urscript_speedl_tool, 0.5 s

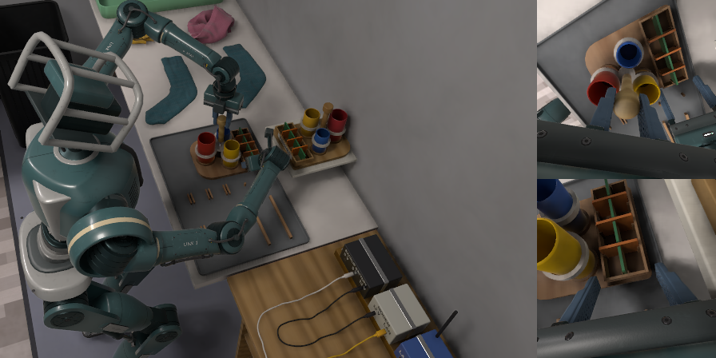R 111 1319 1126, -22 79 58, 94 0 35, 76. L -10 1193 1174, -1 100 0, 96 1 -29, 30. Base. Camera 1369, 9 78 62, 99 -11 0

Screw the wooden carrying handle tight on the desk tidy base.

speedl(in_tool([0.000, 0.000, 0.022, 0.01, 0.00, -0.01]), a=5) # right
rq_move(79) # right
speedl(in_tool([0.000, 0.000, 0.000, 0.00, 0.00, 0.00]), a=5) # left
rq_move(200) # left
set_base([0.000, 0.000, 0.000])
